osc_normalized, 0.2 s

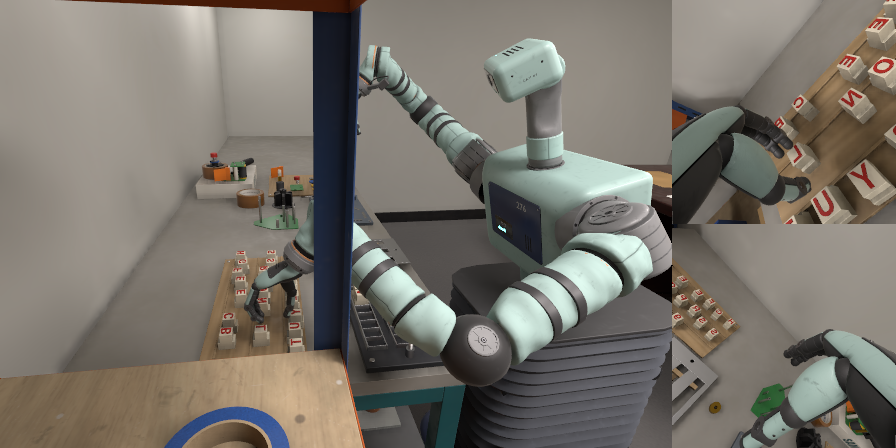R 468 -340 323, 0 0 -100, 100 0 0, 81, tips 13 -10 103, 18 89 104, 3 90 105. L 657 104 61, -1 0 -100, -100 0 1, 34, tips 13 -17 104, 18 -63 105, 3 -63 105. Base. Camera 637 689 470, -14 -92 -37, -99 15 2

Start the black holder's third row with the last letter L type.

[0.000, 0.000, 0.000, 0.000, 0.000, 0.000, -1.00, 0.000, 0.000, 0.000, 0.000, 0.000, 0.000, 0.000, 0.000, 0.000, 0.107, 0.008, -0.039, -0.011, 0.014, 0.016, 0.16, 0.000, 0.000, 0.000, 0.000, 0.000, 0.000, 0.000, 0.000, 0.000, 0.000, 0.000, 0.000]
